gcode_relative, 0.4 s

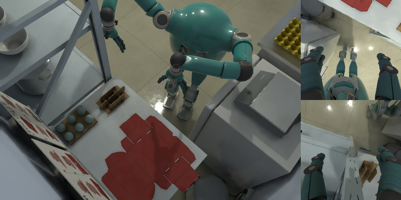R 326 -448 182, 0 0 -100, -1 100 0, 126, tips 0 -75 146, 12 74 147, -12 74 147. L 441 -32 177, 0 0 -100, 0 -100 0, 126, tips 0 75 145, 12 -74 147, -12 -74 147. Base. Camera 1143 81 1376, -43 -14 -89, -38 93 4

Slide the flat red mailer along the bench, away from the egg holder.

M100 (base) 51.8 -15.3 -8.4
